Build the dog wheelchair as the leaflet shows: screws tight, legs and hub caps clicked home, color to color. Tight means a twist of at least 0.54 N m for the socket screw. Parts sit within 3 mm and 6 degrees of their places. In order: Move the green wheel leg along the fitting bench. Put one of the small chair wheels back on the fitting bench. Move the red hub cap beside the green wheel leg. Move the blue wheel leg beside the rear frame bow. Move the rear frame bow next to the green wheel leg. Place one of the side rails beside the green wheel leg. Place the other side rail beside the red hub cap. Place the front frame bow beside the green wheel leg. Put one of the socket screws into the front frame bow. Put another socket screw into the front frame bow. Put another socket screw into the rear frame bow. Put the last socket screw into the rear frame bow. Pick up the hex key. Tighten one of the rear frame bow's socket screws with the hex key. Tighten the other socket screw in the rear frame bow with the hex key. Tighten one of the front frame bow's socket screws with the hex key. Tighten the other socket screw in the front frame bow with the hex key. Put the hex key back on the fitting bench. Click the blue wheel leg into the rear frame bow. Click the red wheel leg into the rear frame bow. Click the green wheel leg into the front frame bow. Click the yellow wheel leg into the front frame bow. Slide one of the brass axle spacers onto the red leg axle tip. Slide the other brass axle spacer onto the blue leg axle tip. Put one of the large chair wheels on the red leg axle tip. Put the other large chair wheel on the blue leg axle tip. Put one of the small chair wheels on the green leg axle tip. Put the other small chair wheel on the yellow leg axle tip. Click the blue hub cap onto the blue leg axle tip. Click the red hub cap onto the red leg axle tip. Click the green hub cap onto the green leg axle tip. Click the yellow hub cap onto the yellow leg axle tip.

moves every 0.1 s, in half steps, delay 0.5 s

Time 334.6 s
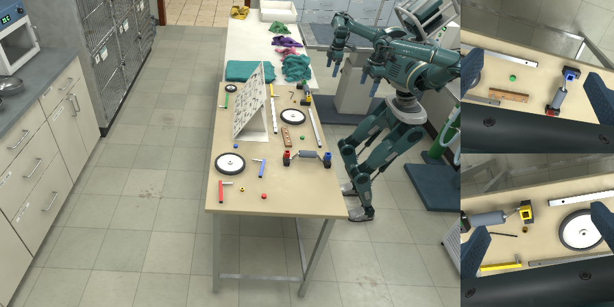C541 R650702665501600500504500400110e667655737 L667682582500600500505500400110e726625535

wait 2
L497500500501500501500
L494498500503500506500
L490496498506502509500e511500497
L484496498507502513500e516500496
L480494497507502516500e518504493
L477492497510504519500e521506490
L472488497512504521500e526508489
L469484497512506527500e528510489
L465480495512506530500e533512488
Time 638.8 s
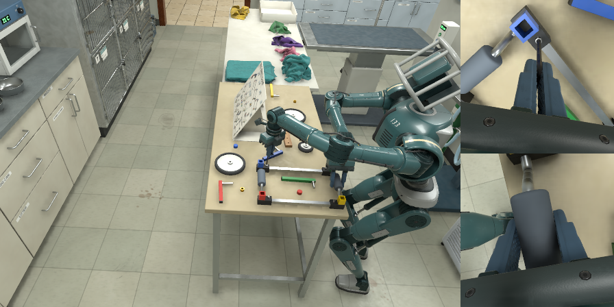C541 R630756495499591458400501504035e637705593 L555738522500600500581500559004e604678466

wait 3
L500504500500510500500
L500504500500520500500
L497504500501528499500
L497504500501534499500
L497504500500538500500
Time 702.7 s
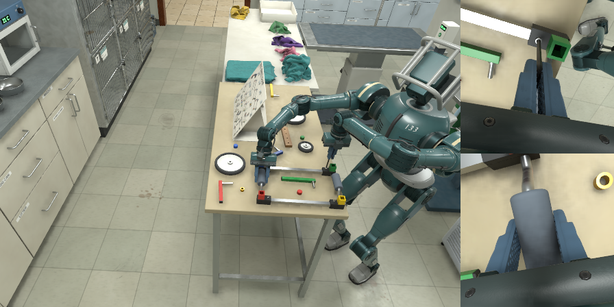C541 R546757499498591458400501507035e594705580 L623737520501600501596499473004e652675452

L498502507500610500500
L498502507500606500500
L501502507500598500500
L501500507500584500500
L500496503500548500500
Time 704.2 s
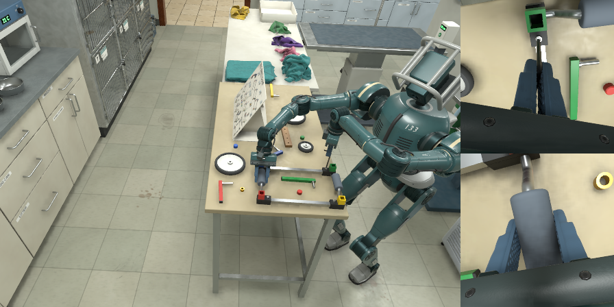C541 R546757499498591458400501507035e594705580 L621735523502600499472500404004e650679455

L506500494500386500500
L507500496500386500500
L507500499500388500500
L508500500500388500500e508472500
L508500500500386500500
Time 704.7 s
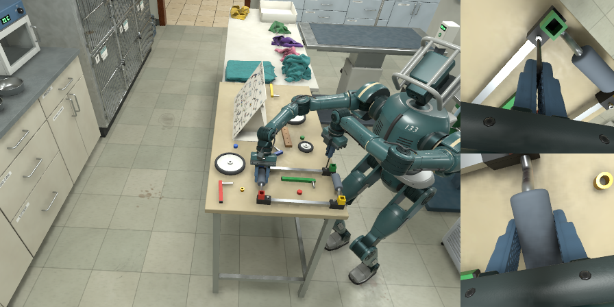C541 R546757499498591458400501507035e594705580 L622735521502600501564500423004e652676452

L507498502500386500500
L506500503500388500500
L507500507500386500500
L506500509500388500500
L504498507500386500500
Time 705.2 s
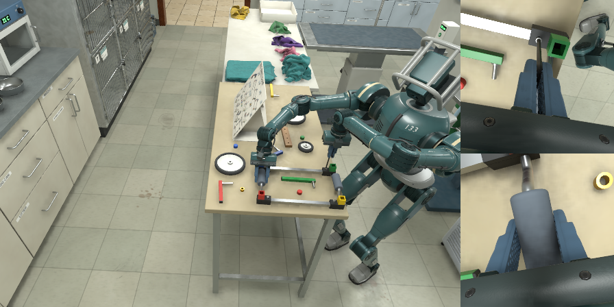C541 R546757499498591458400501507035e594705580 L624735520500600501596500529004e654669452

L501500507500386500500
L498500507500388500500e508466523
L497500508500386500500
L496498507500388500500
L496500507500386500500
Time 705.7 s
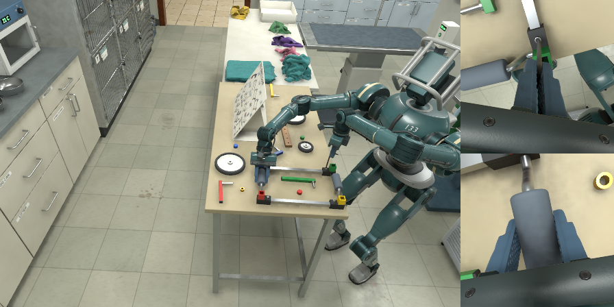C541 R546757499498591458400501507035e594705580 L625735522499600500521500598004e656662455

L494500506500386500500
L493500504500388500500
L493500501500396500500
L493502501500410500500
L496502501500446500500
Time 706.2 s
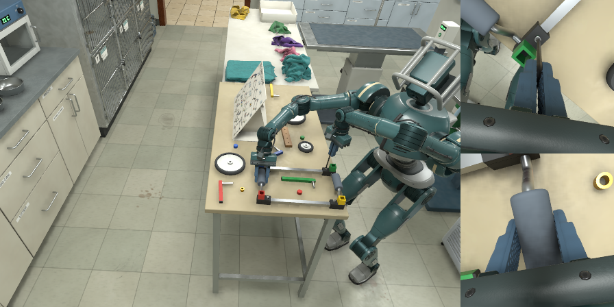C541 R546757499498591458400501507035e594705580 L624735524499600498426500567004e658654462

L500502500500482500500
hold
hold
L499500499
L500502497
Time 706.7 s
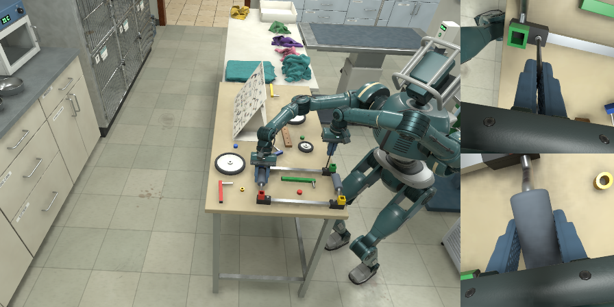C541 R546757499498591458400501507035e594705580 L623735525500600498401500490004e660649468

L501506499
L500510500500506500500
L503508500500530500500
L504504499500558500500
L506502497500586500500
L507502496500606500500
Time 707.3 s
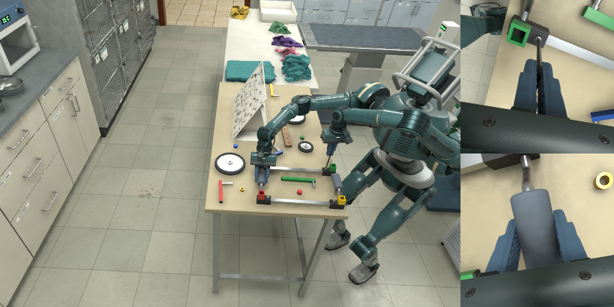C541 R546757499498591458400501507035e594705580 L623735524500600498401500489004e660649468

L507502496500614500500
L506502494500616500500
L504502493500616500500
L503502492500616500500
L500502492500614500500
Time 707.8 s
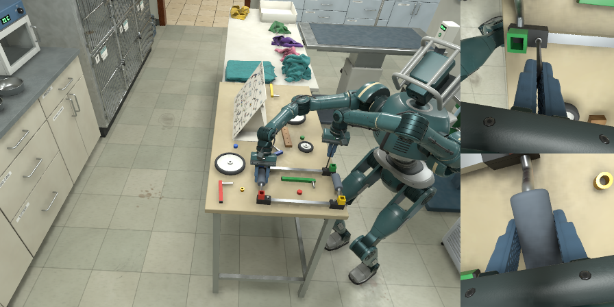C541 R546757499498591458400501507035e594705580 L624737524499600498407500538004e658653464

L499502493500616500500
L497502491500616500500
L496502493500616500500e496524484
L494502494500616500500
L493502496500616500500
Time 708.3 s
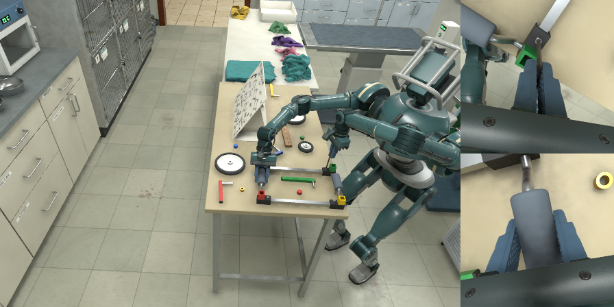C541 R546757499498591458400501507035e594705580 L625737522498600500500500600004e655662456

L492502497500616500500
L493502498500616500500
L492502500500616500500
L491502503500616500500
L493502504500616500500
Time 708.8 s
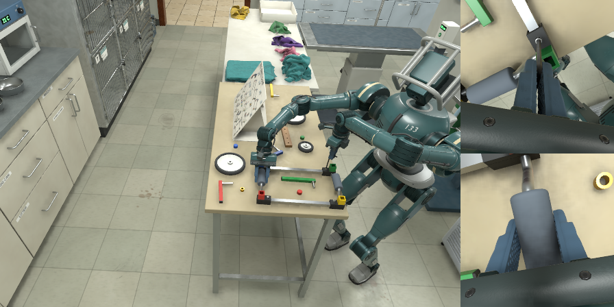C541 R546757499498591458400501507035e594705580 L625737520499600501582500557004e654669452

L494502506500616500500
L496502507500616500500e494512508
L496502507500616500500
L497502508500616500500
L500502508500616500500
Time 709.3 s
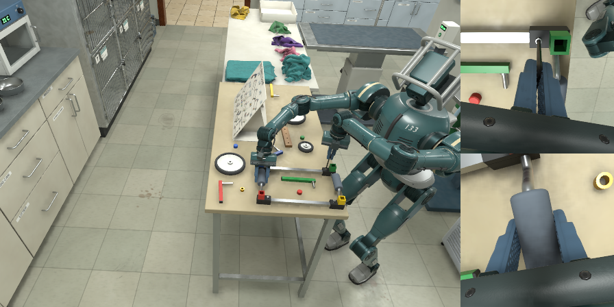C541 R546757499498591458400501507035e594705580 L622737520501600501583500444004e652676452

L501502507500606500500
L501500507500590500500
L501496504500552500500
L500492500500512500500
L500488500500490500500
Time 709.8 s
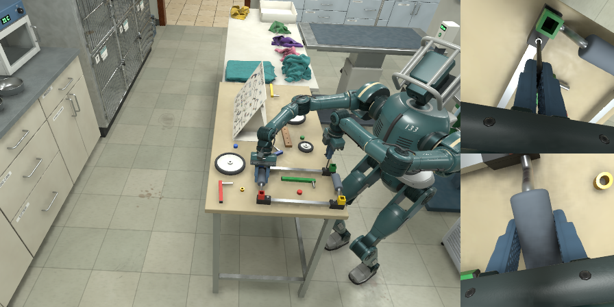C541 R546757499498591458400501507035e594705580 L621737522502600500501500400004e651680454

L499488499500480500500
L499492499500462500500
L499498496500438500500
L499500493500414500500
L500500492500396500500
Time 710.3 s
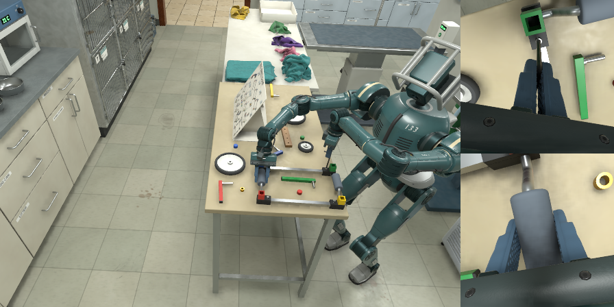C541 R546757499498591458400501507035e594705580 L622737523502600499453500412004e650680455

L502500493500388500500e507482490
L504500493500386500500
L504500493500386500500
L506500494500386500500
L507500496500388500500
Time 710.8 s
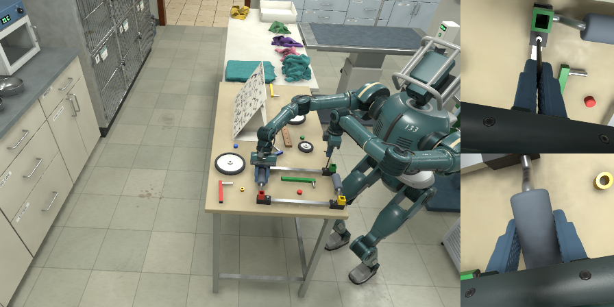C541 R546757499498591458400501507035e594705580 L621735522502600500516499401004e651678454

L509500497500386500500e509472497
L507500499500386500500
L507500502500388500500
L508500503500386500500
L507498504500386500500
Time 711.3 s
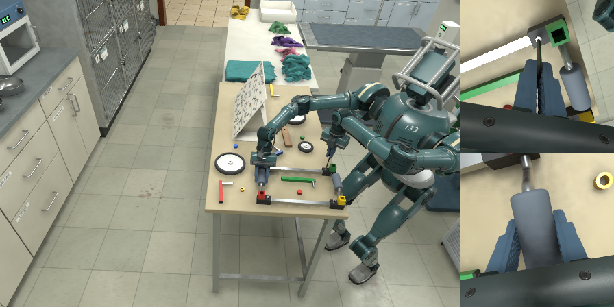C541 R546757499498591458400501507035e594705580 L622735520501600501590499456004e653673452

L506500506500388500500
L504500507500386500500
L504500507500386500500e508466520
L501500507500386500500e510464524
L500498508500388500500
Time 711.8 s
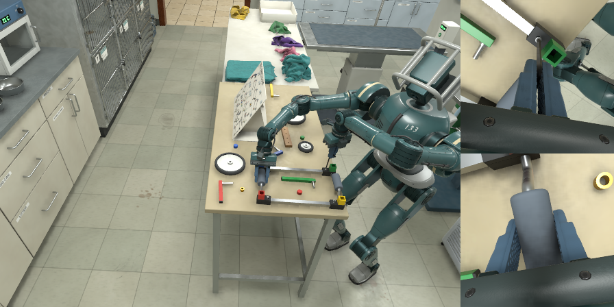C541 R546757499498591458400501507035e594705580 L624735520499600501582500557004e655666453

L497498508500386500500
L497500506500388500500
L497500506500388500500
L494498506500388500500
L493500504500388500500
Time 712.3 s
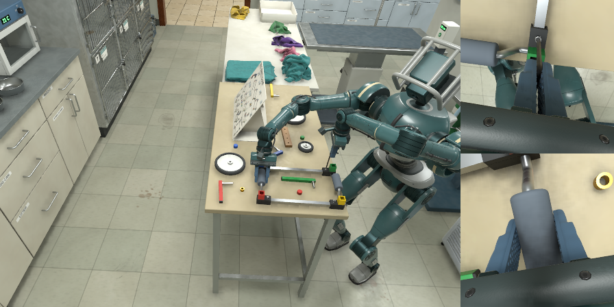C541 R546757499498591458400501507035e594705580 L625735523498600499480500598004e657658458

L491502503500396500500
L493504501500410500500
L497502500500446500500
L500500500501480501500
L500500500
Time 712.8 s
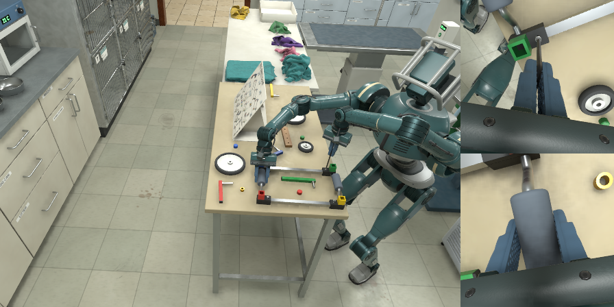C541 R546757499498591458400501507035e594705580 L624735524499600498409500541004e659650466

hold
hold
L500502500499502499500
L499504499
L499508499
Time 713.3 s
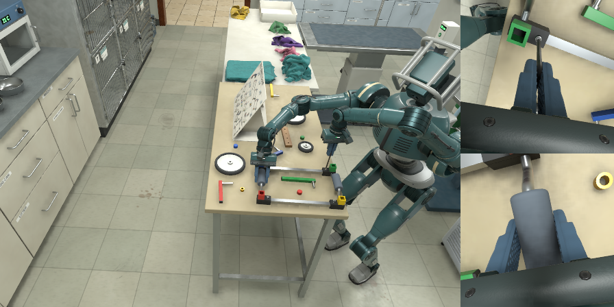C541 R546757499498591458400501507035e594705580 L623735524500600499401499488004e661647469

L501508499500504500500
L503508500500528500500
L506508500500558500500
L507508499501588499500
L507508496501608499500
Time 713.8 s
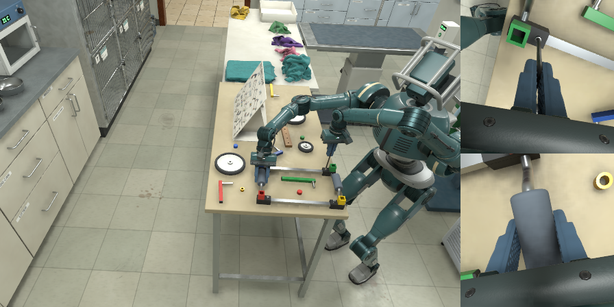C541 R546757499498591458400501507035e594705580 L623736524500600498401500489004e660648469

L509508494501616499500
L507508493500616500500
L506508492500616500500
L503508492499618499500
L502508490499616499500
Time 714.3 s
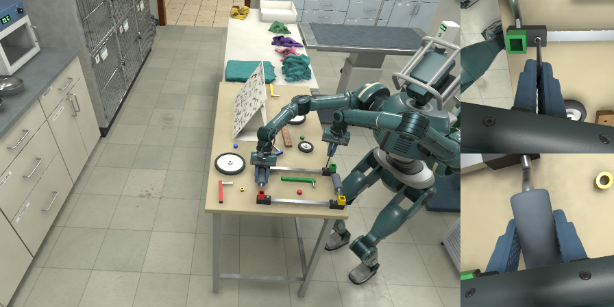C541 R546757499498591458400501507035e594705580 L624736524499600498412500548004e658652464

L499508490500618500500
L497508489500618500500e493530479
L496508490500616500500e495526486
L493508493499616501500
L492508494499618501500
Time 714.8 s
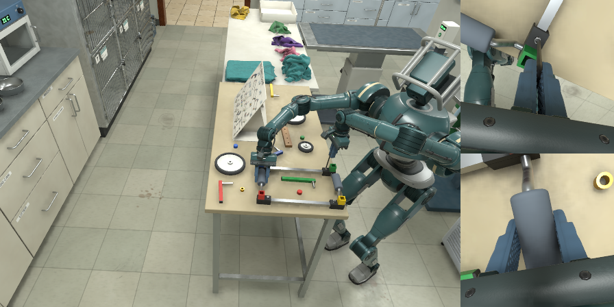C541 R546757499498591458400501507035e594705580 L625736522499600500511500599004e656660457

L490508496500618500500
L492508497500616500500
L492508500499616501500
L492508500499618501500
L491508503500618500500
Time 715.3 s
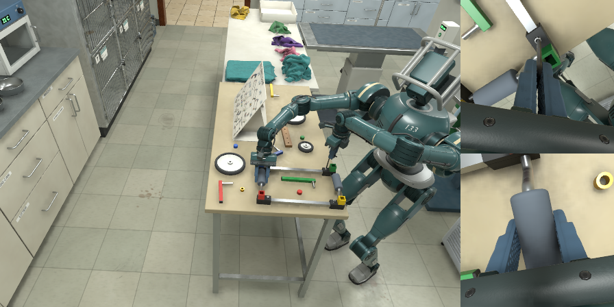C541 R546757499498591458400501507035e594705580 L624736520500600501593500537004e654668452

L491508503500618500500e493518507
L494508506501618501500
L496508507501616501500
L497508508500616503500
L498504507500616500500
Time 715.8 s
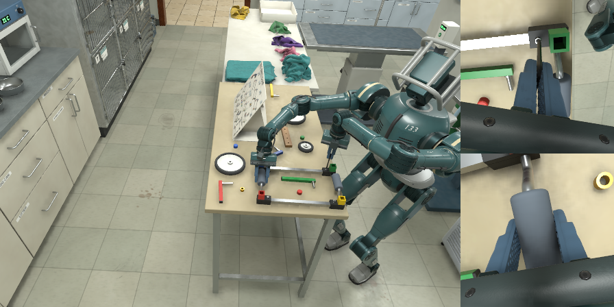C541 R546757499498591458400501507035e594705580 L622737521502600501576499436004e652675452

L500502506500608500500
L500500506500592500500
L500496503499552501500
L500492500499510501500
L500488500500490500500
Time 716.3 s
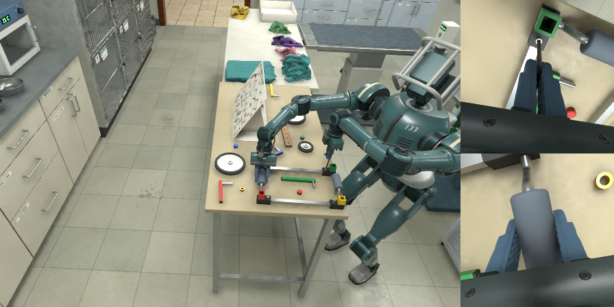C541 R546757499498591458400501507035e594705580 L621737522502600500490500400004e651680454

L499488499500480500500
L499492499501460501500
L499498496500438500500
L499500493500416500500e504484496
L500500492500396500500
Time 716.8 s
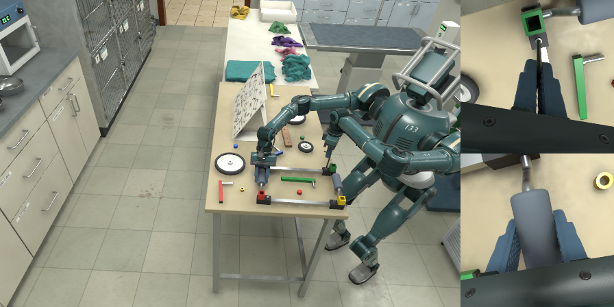C541 R546757499498591458400501507035e594705580 L622736523502600499454500411004e650680455

L503500492500390500500
L504500493500388500500
L503500494500386500500
L506500494500386500500
L507500496500386500500
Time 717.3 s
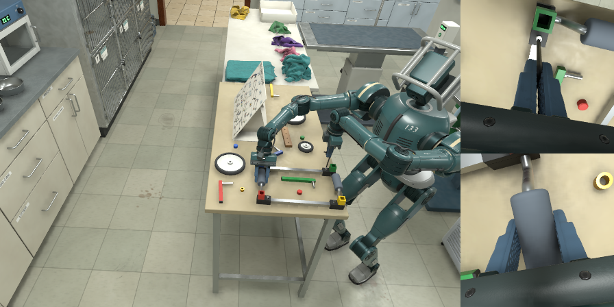C541 R546757499498591458400501507035e594705580 L621735521502600500527499404004e651677454

L509500497500386500500e509472497
L507500499500386500500e508470500
L507500502500388500500
L508500503500388500500
L507500504500386500500
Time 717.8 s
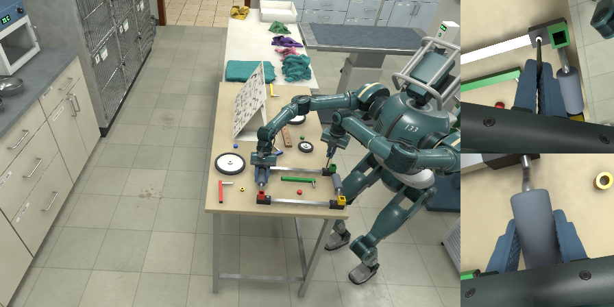C541 R546757499498591458400501507035e594705580 L623735520501600501597500476004e653673452

L506500506500386500500
L504500507500388500500
L504500507500388500500e510464521
L501498507500386500500
L500498508500386500500
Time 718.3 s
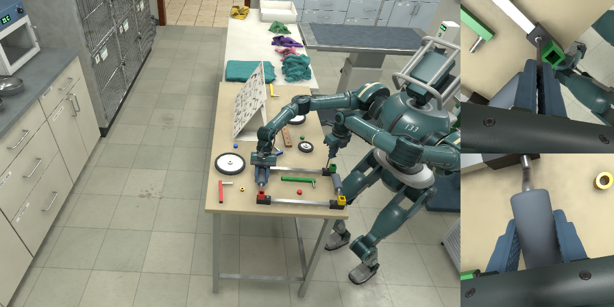C541 R546757499498591458400501507035e594705580 L624735520499600501576500565004e655665453

L498500507500386500500
L496500507500386500500
L496500507500386500500
L494500506500386500500
L493500504500388500500
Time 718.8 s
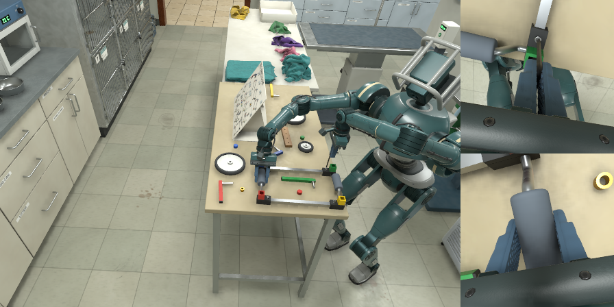C541 R546757499498591458400501507035e594705580 L625735522499600499481500598004e657657459

L491502503500396500500
L493502501500412500500
L497502500500446500500
hold
hold
